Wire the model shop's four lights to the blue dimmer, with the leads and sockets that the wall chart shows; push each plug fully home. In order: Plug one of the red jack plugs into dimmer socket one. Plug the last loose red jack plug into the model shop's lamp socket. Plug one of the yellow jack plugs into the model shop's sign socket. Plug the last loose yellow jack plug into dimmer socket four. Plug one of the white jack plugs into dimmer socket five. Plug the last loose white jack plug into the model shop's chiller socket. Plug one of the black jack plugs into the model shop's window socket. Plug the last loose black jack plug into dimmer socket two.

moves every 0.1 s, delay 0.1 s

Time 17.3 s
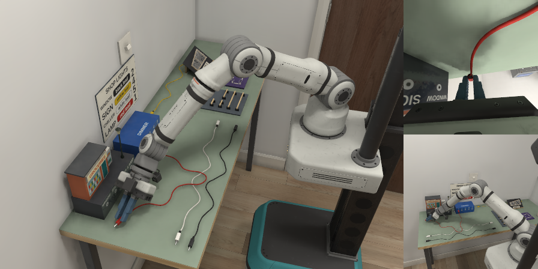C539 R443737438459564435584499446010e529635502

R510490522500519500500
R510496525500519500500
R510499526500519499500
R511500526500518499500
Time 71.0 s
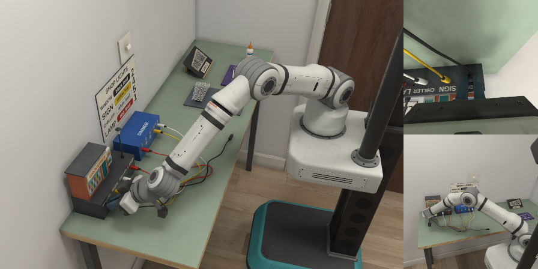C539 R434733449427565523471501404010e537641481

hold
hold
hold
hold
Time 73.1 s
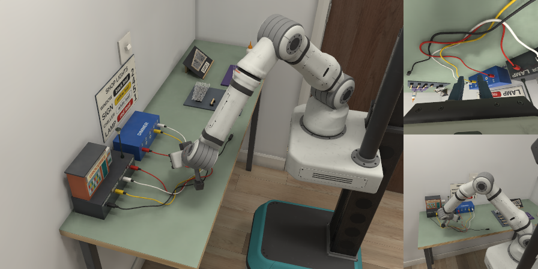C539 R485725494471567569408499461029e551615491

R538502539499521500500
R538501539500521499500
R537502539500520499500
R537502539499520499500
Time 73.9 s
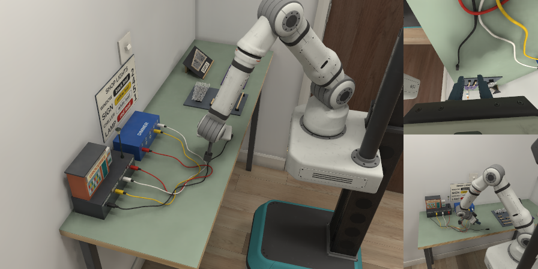C539 R515726525511568572401500515029e552606506

R525517525499515499500
R517515516500511500500
R509508507500505500500
R503503502
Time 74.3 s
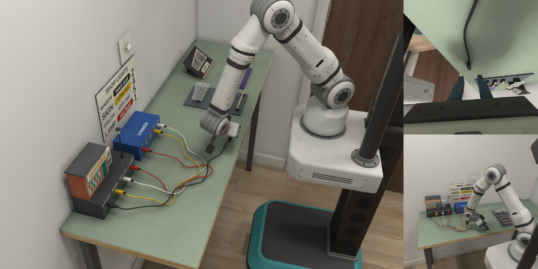C539 R528733538530568567409500540029e547608512

R500500500
hold
hold
hold
R501505503
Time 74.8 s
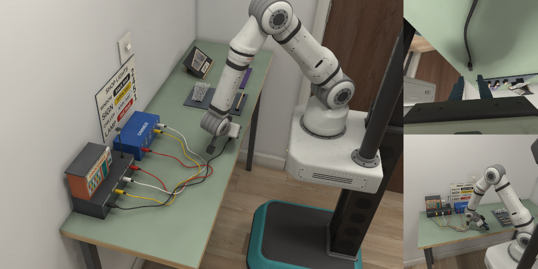C539 R529734539530568566409500541029e547608513

R502510506500499500500
R502513506500498500500
R502514503
R501512501500499500500
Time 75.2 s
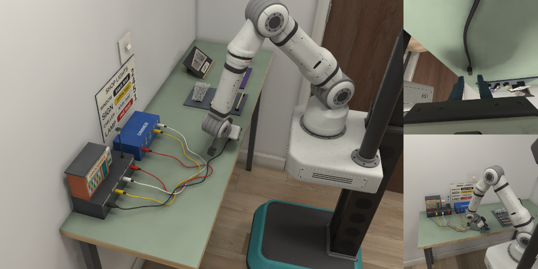C539 R530738541529568567408501540029e545611513

R500508500
R500504500
hold
hold
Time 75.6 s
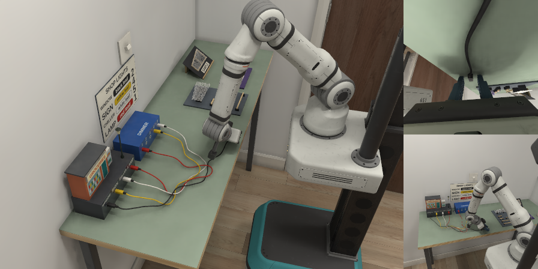C539 R530741541529568567408501539029e542613512

R500499500500500500471
hold
hold
R500500500
hold
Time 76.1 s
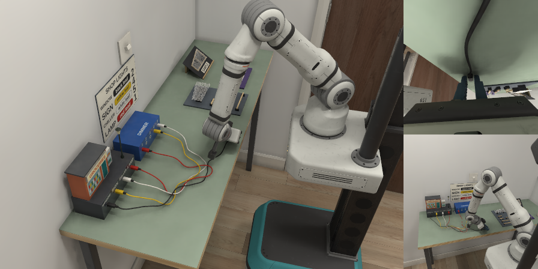C539 R530741541529568567408501539015e542613512

hold
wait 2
R500492500500497500500
R499483500500493500500
R497476499500487500500
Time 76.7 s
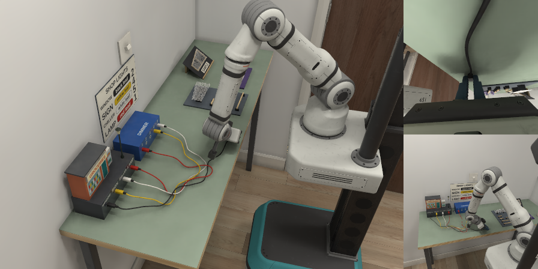C539 R530741541529568567408501539010e543612512

R493473498500483500500
R486475495500482500500
R480481492500482500500
R474489489500481500500
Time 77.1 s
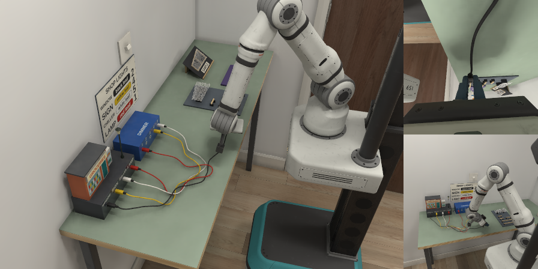C539 R526729540512569572401501516010e553604512

R471496488500481500500
R471499488500481500500
R471501488500481501500
R471501488500481501500
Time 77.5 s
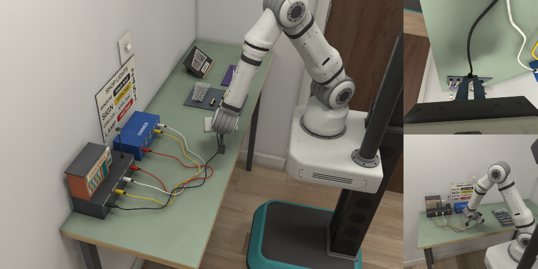C539 R514727535492569572401501488010e556602510

R471501488500481500500
R471500488500481500500
R471500487500481501500
R471500487500481501500
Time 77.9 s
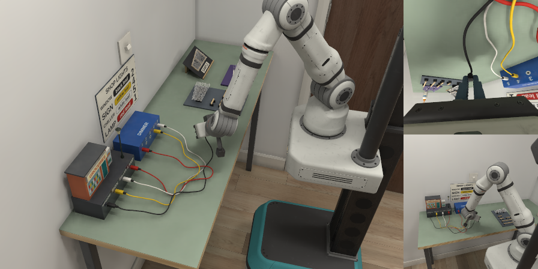C539 R502727530472569567408501460010e555603508

R471501488500481500500
R471501488500481500500
R471500488500481500500
R471500487499481500500
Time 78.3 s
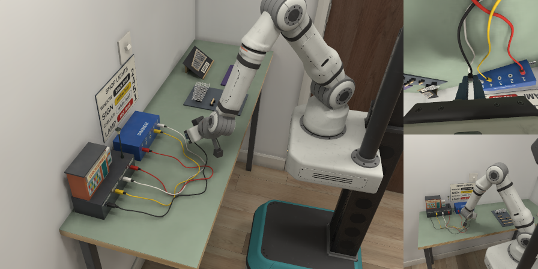C539 R489728524454568557423501436010e554604509

R471501488499481500500
R471503489500481500500
R471504491500481501500
R471507494500481501500
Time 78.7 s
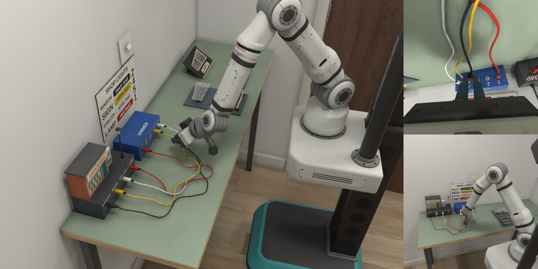C539 R476728519440569541444501417010e551605511

R474510498500482500500
R480510500499486500500
R487508501499490500500
R494504501500494500500
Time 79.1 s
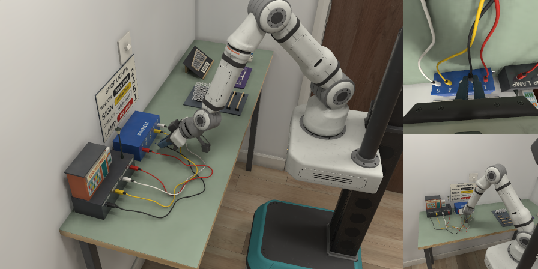C539 R465732517432569525467501406010e546609515

hold
hold
R496499502
R491498504
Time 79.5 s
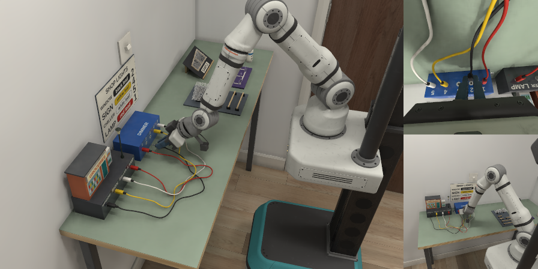C539 R464733517431569521472501404010e544609517

R490498504
R491499502
R493500502
R493500502
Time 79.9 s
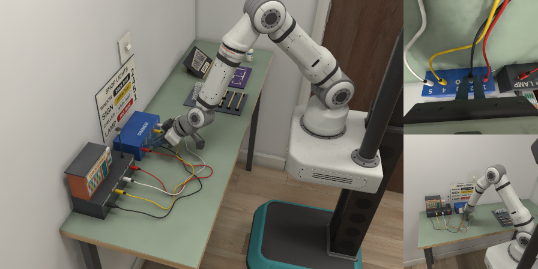C539 R460733518431569521472501404010e543610518

R492499503
R491499503
R489499503
R488500503
